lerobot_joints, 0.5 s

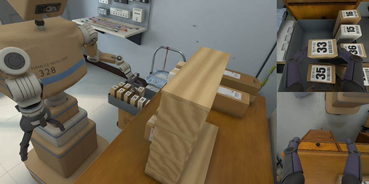R joints 125 42 -106 120 -84 22 76, 349 -279 406, 0 0 -100, 0 100 0, 126, tips 0 -74 146, 0 74 147. L joints -28 29 41 92 -46 -14 122, 295 564 131, 70 4 -72, 5 -100 0, 68, tips 0 42 145, 0 -43 147. Torso joints 360. Base. Camera 786 -456 915, -36 73 -58, 86 50 8
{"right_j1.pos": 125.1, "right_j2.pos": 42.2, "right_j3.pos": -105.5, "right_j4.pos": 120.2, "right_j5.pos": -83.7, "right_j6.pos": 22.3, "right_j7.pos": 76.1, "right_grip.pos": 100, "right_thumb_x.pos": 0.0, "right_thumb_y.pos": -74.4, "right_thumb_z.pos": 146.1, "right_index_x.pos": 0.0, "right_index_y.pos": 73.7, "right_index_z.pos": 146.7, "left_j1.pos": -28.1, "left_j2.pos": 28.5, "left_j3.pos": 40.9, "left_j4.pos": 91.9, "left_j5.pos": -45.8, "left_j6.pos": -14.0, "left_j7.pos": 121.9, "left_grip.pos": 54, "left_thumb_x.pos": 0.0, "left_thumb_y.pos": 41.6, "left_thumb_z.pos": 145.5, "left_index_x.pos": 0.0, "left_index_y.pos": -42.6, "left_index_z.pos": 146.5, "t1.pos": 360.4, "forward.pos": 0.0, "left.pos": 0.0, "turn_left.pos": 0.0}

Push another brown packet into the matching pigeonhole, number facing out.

{"right_j1.pos": 125.1, "right_j2.pos": 42.2, "right_j3.pos": -105.5, "right_j4.pos": 120.2, "right_j5.pos": -83.7, "right_j6.pos": 22.3, "right_j7.pos": 76.1, "right_grip.pos": 100, "right_thumb_x.pos": 0.0, "right_thumb_y.pos": -74.4, "right_thumb_z.pos": 146.1, "right_index_x.pos": 0.0, "right_index_y.pos": 73.6, "right_index_z.pos": 146.7, "left_j1.pos": -36.5, "left_j2.pos": 36.5, "left_j3.pos": 56.7, "left_j4.pos": 113.9, "left_j5.pos": -62.4, "left_j6.pos": -17.2, "left_j7.pos": 149.0, "left_grip.pos": 42, "left_thumb_x.pos": 0.0, "left_thumb_y.pos": 6.9, "left_thumb_z.pos": 136.8, "left_index_x.pos": 0.0, "left_index_y.pos": 6.5, "left_index_z.pos": 129.6, "t1.pos": 360.5, "forward.pos": 0.0, "left.pos": 0.0, "turn_left.pos": 0.0}
